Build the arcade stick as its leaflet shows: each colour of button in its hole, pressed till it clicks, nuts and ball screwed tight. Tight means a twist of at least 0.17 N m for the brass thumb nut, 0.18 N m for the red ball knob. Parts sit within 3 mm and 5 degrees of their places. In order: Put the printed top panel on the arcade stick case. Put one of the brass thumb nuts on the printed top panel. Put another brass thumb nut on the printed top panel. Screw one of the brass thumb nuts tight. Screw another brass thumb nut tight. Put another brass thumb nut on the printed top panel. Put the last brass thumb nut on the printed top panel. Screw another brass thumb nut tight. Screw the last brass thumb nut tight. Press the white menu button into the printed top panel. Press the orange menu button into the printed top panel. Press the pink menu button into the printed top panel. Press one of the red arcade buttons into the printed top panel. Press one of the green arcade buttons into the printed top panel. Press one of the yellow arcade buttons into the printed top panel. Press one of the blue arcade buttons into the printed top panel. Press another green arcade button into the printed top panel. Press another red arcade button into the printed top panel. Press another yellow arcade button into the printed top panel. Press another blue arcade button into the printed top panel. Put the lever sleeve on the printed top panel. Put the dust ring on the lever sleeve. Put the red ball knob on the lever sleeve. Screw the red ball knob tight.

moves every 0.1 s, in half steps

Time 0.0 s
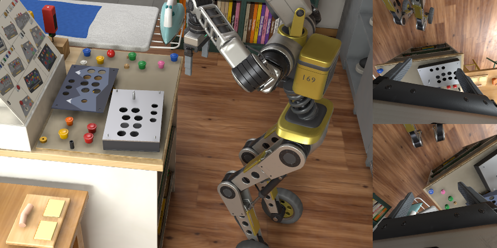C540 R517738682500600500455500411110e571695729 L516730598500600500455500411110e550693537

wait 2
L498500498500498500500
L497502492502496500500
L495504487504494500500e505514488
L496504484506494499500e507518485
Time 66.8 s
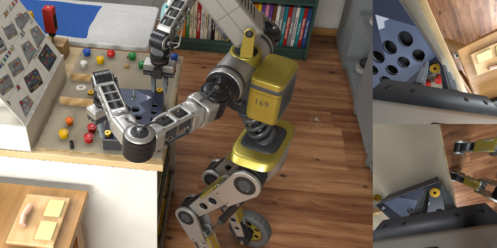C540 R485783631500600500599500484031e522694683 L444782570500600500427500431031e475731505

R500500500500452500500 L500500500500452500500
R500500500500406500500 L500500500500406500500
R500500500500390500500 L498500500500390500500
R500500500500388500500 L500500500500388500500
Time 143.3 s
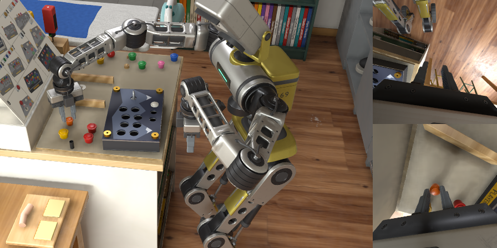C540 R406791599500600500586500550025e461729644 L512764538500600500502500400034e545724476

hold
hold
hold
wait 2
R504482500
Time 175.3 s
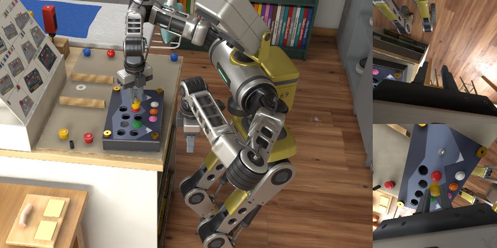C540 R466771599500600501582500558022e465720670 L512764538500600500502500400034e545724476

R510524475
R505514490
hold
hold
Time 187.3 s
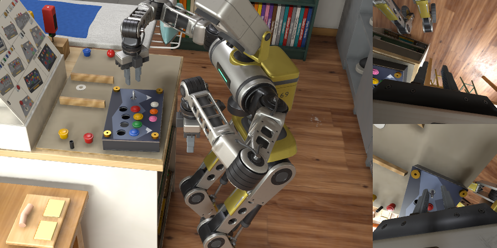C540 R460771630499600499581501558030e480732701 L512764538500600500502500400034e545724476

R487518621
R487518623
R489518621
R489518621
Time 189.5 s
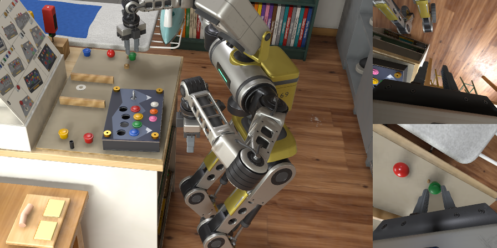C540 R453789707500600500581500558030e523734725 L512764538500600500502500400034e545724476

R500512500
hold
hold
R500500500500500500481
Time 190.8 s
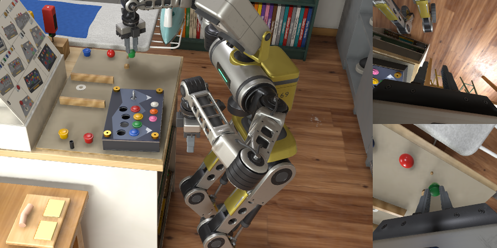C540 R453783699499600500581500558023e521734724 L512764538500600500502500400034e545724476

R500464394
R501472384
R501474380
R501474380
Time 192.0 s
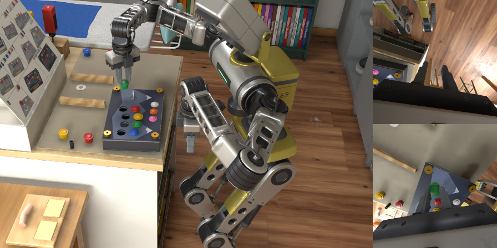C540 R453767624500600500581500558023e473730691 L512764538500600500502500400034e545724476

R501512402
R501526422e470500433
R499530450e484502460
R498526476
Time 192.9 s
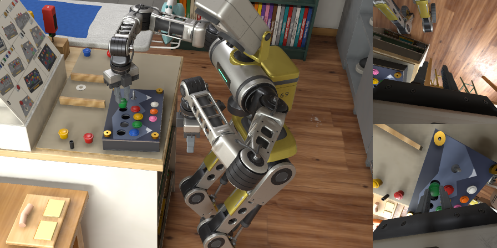C540 R453774606500600500581500558022e465731676 L512764538500600500502500400034e545724476

R500512500
R502526500
R502534500
R500534500
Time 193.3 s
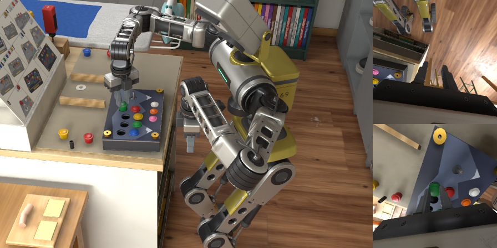C540 R453778606500600500581500558022e465733676 L512764538500600500502500400034e545724476

R500530500
R500526500
R500514500
R500514500
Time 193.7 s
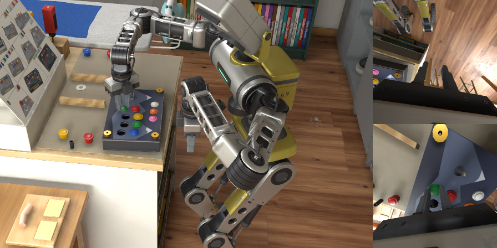C540 R454782606500600500581500558023e465735677 L512764538500600500502500400034e545724476

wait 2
R500506500
R500498500500500498510
R500498500500500500507
hold
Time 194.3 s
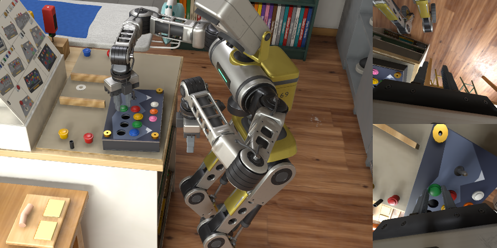C540 R453782606500600500581500558030e465735677 L512764538500600500502500400034e545724476

R500498500500500500500
R498496500
R494480495
R485466485
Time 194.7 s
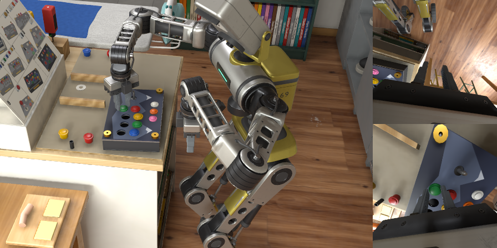C540 R453780606500600500581500558030e465734676 L512764538500600500502500400034e545724476

R460476456
R432494427
R418510414
R414518414
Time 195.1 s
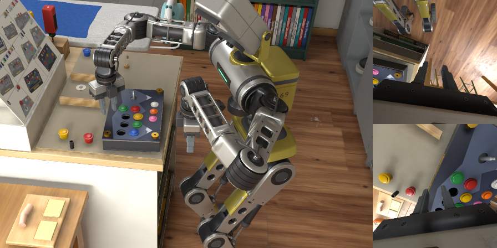C540 R440778592501600500581499558030e461733660 L512764538500600500502500400034e545724476

R425524423
R438528436
R460530460
R480528480
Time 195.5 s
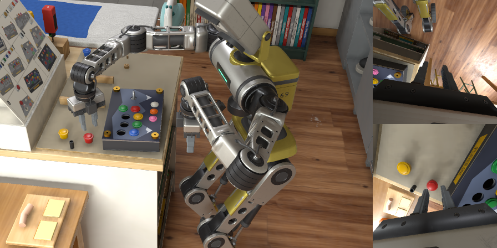C540 R428783579501600500581499558030e461734641 L512764538500600500502500400034e545724476

R491518493
R496508498
hold
hold
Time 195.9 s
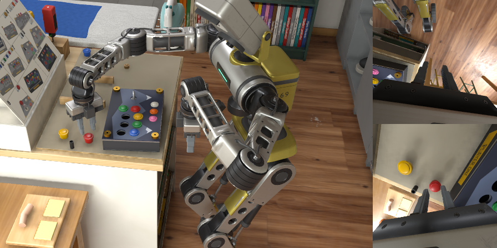C540 R426786578500600500581500558030e461735640 L512764538500600500502500400034e545724476

hold
R500512500
R500522500
R500526500
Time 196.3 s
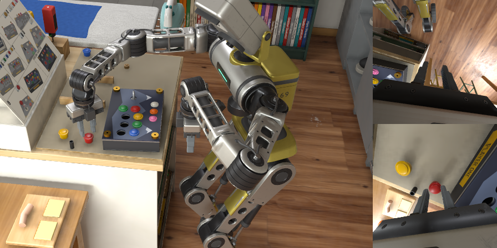C540 R426789578500600500581500558030e461736640 L512764538500600500502500400034e545724476

R500522500
R500514500
hold
hold
R500500500500500500482
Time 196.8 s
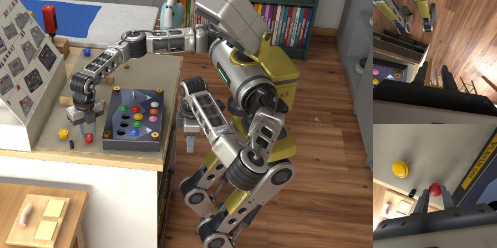C540 R426791578500600500581500558030e461738640 L512764538500600500502500400034e545724476

hold
hold
R500500500
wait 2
R502480500
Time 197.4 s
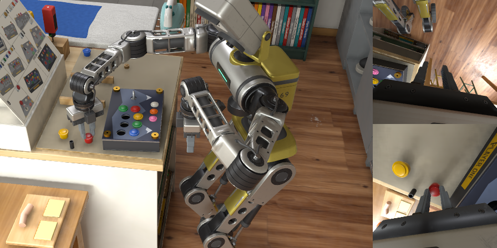C540 R426791578500600500581500558023e461738640 L512764538500600500502500400034e545724476

R508456503
R528432507
R553420513
R581432520
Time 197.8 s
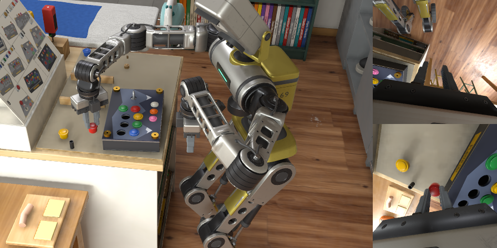C540 R430780579500600500581500558023e461732645 L512764538500600500502500400034e545724476

R598456523
R596480525
R584494522
R559506514
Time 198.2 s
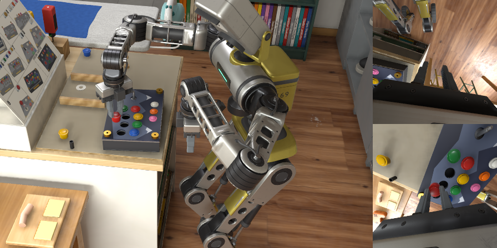C540 R452772584499600500581501558023e461730655 L512764538500600500502500400034e545724476

R533514507
R514512503
R504506500
hold
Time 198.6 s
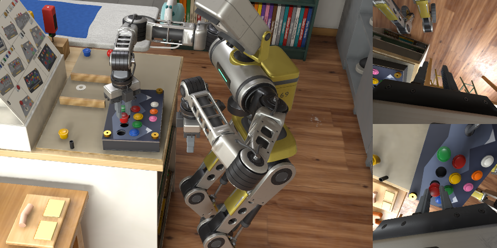C540 R456774585500600500581500558023e461731656 L512764538500600500502500400034e545724476

hold
hold
R500514500
R502528500
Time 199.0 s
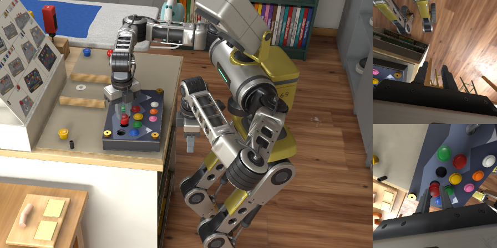C540 R456776585500600500581500558023e461732656 L512764538500600500502500400034e545724476

R502534500
R500532500
R500532500
R500528500
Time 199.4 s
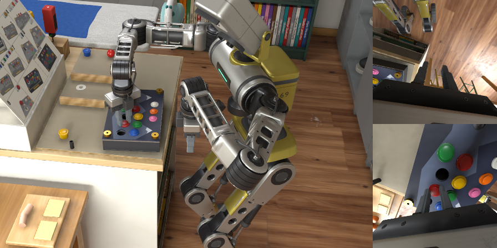C540 R456782585500600500581500558023e461735657 L512764538500600500502500400034e545724476

R500516500
hold
hold
R500506500
R500500500500500498510
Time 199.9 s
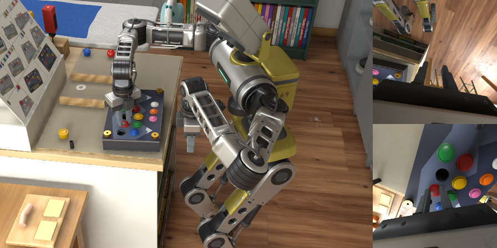C540 R456782585499600500581501558023e461735657 L512764538500600500502500400034e545724476

R500498500500500498508
hold
hold
R500496500
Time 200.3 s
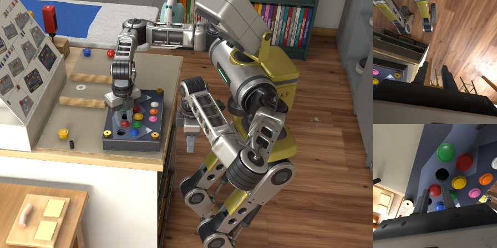C540 R456782585500600500581500558031e461735657 L512764538500600500502500400034e545724476

R500486500
R500472500
R500460500
R500454500
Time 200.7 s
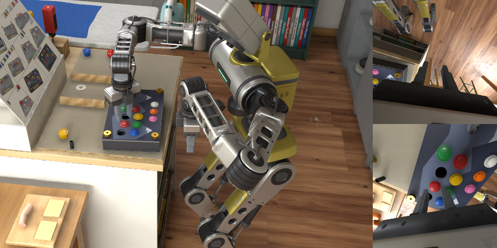C540 R457777585500600500581500558031e461733656 L512764538500600500502500400034e545724476

R500460500
R500474500
R500486500
hold
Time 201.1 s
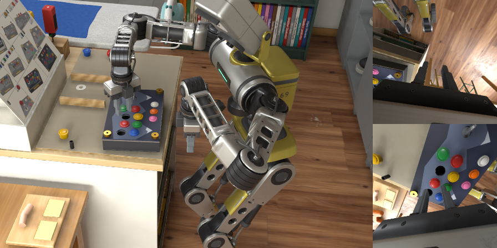C540 R456770585500600500581500558031e461729656 L512764538500600500502500400034e545724476

hold
hold
B500500505
B500500519
B500500537
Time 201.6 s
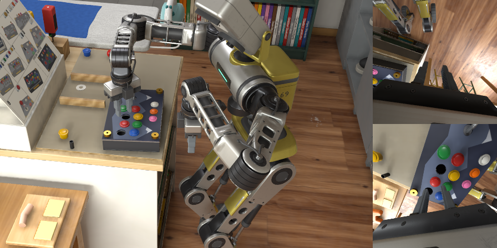C540 R457770584500600500580500559031e460729653 L512764537500600500503500400034e548724475

R502500496 L502500498 B500500551
L502500498 B500500555
B500500549
B500500535
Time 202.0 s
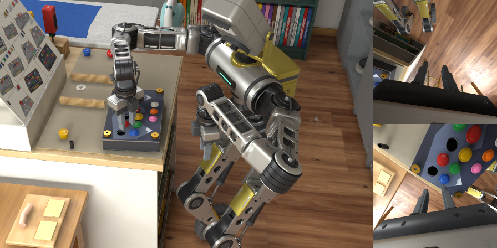C540 R461770568500600500571500571031e453729636 L523764530500600500518500402034e568724474

R498500502 B500500516
L498500502
hold
hold
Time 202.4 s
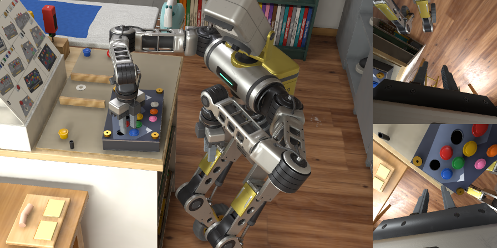C540 R462770563500600500567500574031e452729633 L526764529500600500523500403034e571724475

R500500500
hold
hold
R483504506
R463508513
